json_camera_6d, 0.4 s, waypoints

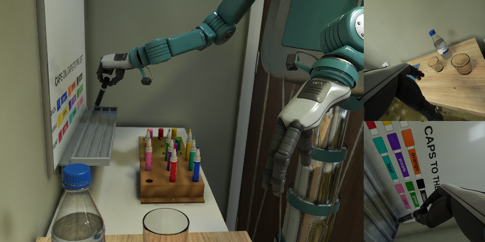R -250 -132 1116, -43 53 73, -89 -37 -26, 6, tips 16 31 124, 16 60 125, 6 45 63. L 161 73 502, -6 95 30, 66 -19 72, 96, tips 15 12 123, 21 -106 124, 4 -106 125. Base. Camera 466, 6 -95 -30
{"right": {"position": [-0.250, -0.132, 1.116], "rotation": [-0.139, 0.765, -0.629, -0.893, -0.372, -0.255], "gripper": 0.006, "thumb": [0.016, 0.031, 0.124], "index": [0.016, 0.060, 0.125], "middle": [0.006, 0.045, 0.063]}, "left": {"position": [0.161, 0.073, 0.502], "rotation": [-0.745, -0.244, 0.621, 0.664, -0.185, 0.724], "gripper": 0.096, "thumb": [0.015, 0.012, 0.123], "index": [0.021, -0.106, 0.124], "middle": [0.004, -0.106, 0.125]}, "base": [0.000, 0.000, 0.000]}

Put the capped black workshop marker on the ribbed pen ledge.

{"right": {"position": [-0.262, -0.089, 1.111], "rotation": [-0.089, 0.723, -0.685, -0.915, -0.331, -0.231], "gripper": 0.000, "thumb": [0.017, 0.044, 0.120], "index": [0.018, 0.047, 0.122], "middle": [0.006, 0.045, 0.063]}, "left": {"position": [0.161, 0.073, 0.502], "rotation": [-0.743, -0.240, 0.625, 0.667, -0.188, 0.721], "gripper": 0.096, "thumb": [0.015, 0.012, 0.123], "index": [0.021, -0.106, 0.124], "middle": [0.004, -0.106, 0.125]}, "base": [-0.001, 0.000, 0.000]}
